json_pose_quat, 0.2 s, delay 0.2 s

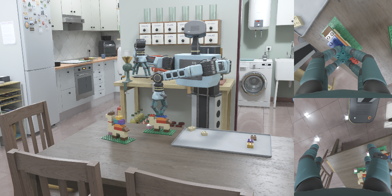R 292 -320 334, 0 0 -100, 0 100 0, 112, tips 19 -66 131, 19 66 131, -19 66 131, -19 -66 131. L 492 18 134, 0 0 -100, 92 -40 0, 5, tips 19 11 130, 19 -11 131, -19 -10 130, -19 10 130. Camera 1879 1183 609, -72 -66 -21, -67 74 -2
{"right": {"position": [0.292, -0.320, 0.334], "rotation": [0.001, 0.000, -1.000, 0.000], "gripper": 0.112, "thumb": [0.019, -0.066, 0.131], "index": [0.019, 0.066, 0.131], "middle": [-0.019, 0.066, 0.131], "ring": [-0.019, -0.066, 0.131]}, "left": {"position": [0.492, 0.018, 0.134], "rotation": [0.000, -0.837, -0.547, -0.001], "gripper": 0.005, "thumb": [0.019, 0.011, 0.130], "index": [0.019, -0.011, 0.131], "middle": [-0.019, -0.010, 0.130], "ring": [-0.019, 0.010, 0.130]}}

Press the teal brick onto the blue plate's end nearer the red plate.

{"right": {"rotation": [0.001, 0.000, -1.000, 0.001]}, "left": {"position": [0.492, 0.019, 0.132], "rotation": [0.001, -0.837, -0.547, 0.000], "gripper": 0.000, "thumb": [0.017, -0.008, 0.121], "index": [0.020, 0.021, 0.110], "middle": [-0.018, 0.018, 0.112], "ring": [-0.017, -0.019, 0.112]}}
